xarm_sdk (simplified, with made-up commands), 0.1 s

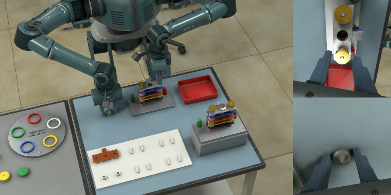R 439 -185 17, 0 0 -100, 2 -100 0, 39. L 436 18 140, -1 0 -100, -98 20 1, 36. Base. Camera 1688 -330 1454, -66 16 -74, 27 96 -3
right.set_servo_cartesian([438.6, -185.5, 16.8, 179.9, -0.2, 1.0])
right.set_gripper_position(299)
left.set_servo_cartesian([436.1, 18.5, 139.6, 179.6, -0.2, -101.5])
left.set_gripper_position(277)
base.move(0.0, 0.0, 0.0)

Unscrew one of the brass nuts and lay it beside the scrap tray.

right.set_servo_cartesian([438.7, -185.8, 17.1, 179.9, -0.2, 1.0])
left.set_servo_cartesian([436.2, 17.5, 129.6, 179.7, -0.3, -101.5])
